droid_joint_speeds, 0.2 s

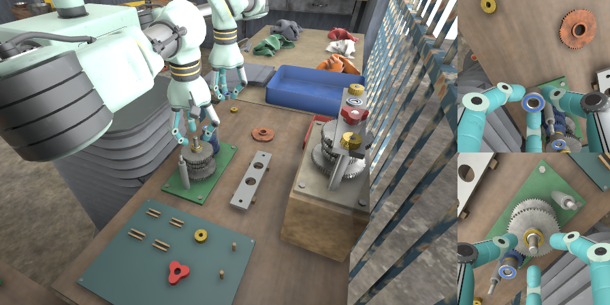R joints 106 24 -89 124 -108 106 59, 359 -60 139, 0 0 -100, -99 -13 0, 44, tips 0 -30 147, 26 15 147, -25 15 147. L joints 100 37 -80 128 -116 121 59, 366 137 151, 0 0 -100, 99 12 0, 22, tips 0 19 145, 17 -10 146, -16 -9 146. Torso joints 260. Base. Camera 620 -465 494, -29 69 -66, 93 37 -2

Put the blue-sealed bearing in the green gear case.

[0.23, 0.21, -0.04, -0.11, 0.20, 0.04, -1.11, 0.70, 0.000, 0.000, 0.000, -0.001, 0.002, -0.005, 0.000, 0.000, 0.000, 0.03, -0.27, 0.05, -0.10, 0.02, 0.03, 0.16, 0.95, 0.000, 0.001, 0.005, 0.000, 0.000, 0.000, 0.000, 0.000, 0.000, 0.000, 0.000, 0.000, 0.00]
